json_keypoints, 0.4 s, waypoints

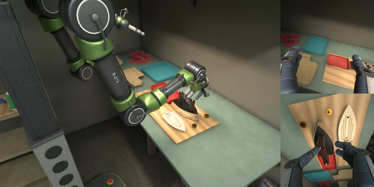R 600 -221 1062, 6 28 -96, -97 25 2, 40, tips 0 -29 145, 12 28 146, -12 28 146. L 550 223 1359, 82 0 -58, 0 -100 1, 126, tips 0 75 145, 12 -74 147, -12 -74 147. Base. Camera -109 -708 1646, 49 68 -55, 79 -61 -4
{"right": {"points": [593.5, -254.5, 1176.6, 629.2, -228.4, 1061.1, 571.5, -213.4, 1062.1], "thumb": [0.0, -28.5, 145.0], "index": [11.5, 28.1, 146.4], "middle": [-11.5, 28.3, 146.1]}, "left": {"points": [451.9, 222.8, 1428.0, 550.1, 149.5, 1359.3, 549.8, 295.6, 1358.3], "thumb": [0.0, 75.2, 145.4], "index": [11.5, -74.1, 146.5], "middle": [-11.5, -74.1, 146.5]}, "base": [0.0, 0.0, 0.000]}

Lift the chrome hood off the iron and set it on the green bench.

{"right": {"points": [624.4, -215.3, 1167.2, 664.7, -162.0, 1063.2, 605.9, -151.6, 1062.8], "thumb": [0.0, -28.6, 145.0], "index": [11.5, 28.2, 146.3], "middle": [-11.5, 28.4, 146.1]}, "left": {"points": [451.5, 222.7, 1428.1, 549.8, 149.3, 1359.5, 549.5, 295.4, 1358.5]}, "base": [0.1, 0.0, 0.000]}
